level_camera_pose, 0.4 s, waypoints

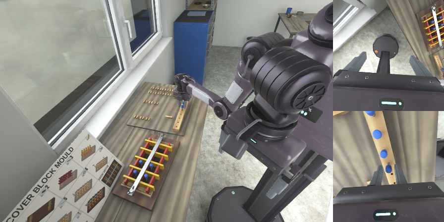R 67 770 911, 0 100 0, 89 0 -46, 29. L 146 334 191, 0 100 0, -55 0 84, 110. Base. Camera 854, -4 66 75, 100 5 0
R517692478500600500589500454029 L537583298500600500445500584110 B500500500

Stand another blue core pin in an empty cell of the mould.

R517692478500600500589500454000
